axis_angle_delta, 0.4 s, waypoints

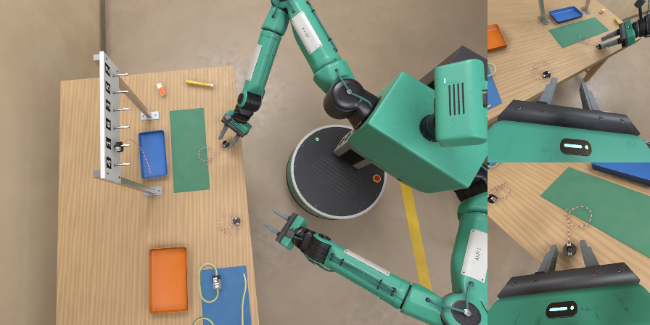R 345 -540 37, 72 -5 -69, -7 -100 0, 46. L 506 -216 164, 1 -79 -61, -100 -1 0, 46. Camera 568 -289 1261, -15 -11 -98, -58 82 0

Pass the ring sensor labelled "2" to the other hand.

right position: 0.7 0.0 -1.5
left position: 0.0 0.0 0.0
